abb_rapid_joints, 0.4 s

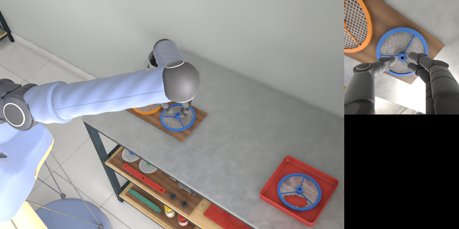R joints -24 108 3 124 -63 2 -150, 505 -577 57, 0 0 -100, 14 -99 0, 30, tips 0 -26 176, 15 26 177, -15 27 177. Torso joints 662. Base. Camera -594 -1149 1458, 58 31 -75, 35 -93 -12
MoveAbsJ [-24.0,108.3,2.8,123.7,-62.5,1.5,-149.8], vmax, fine, tool0;
g_MoveTo 30.2;
Set_thumb [0.0,-26.5,175.6];
Set_index [15.2,25.6,177.4];
Set_middle [-15.2,26.9,177.3];
Set_torso [661.8];
Set_base [0.0,0.0,0.0];

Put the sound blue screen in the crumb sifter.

MoveAbsJ [-27.2,108.2,3.7,123.3,-60.7,0.0,-149.8], vmax, fine, tool0;
g_MoveTo 32.6;
Set_thumb [0.0,-28.0,176.4];
Set_index [15.2,27.1,178.2];
Set_middle [-15.2,26.9,178.2];
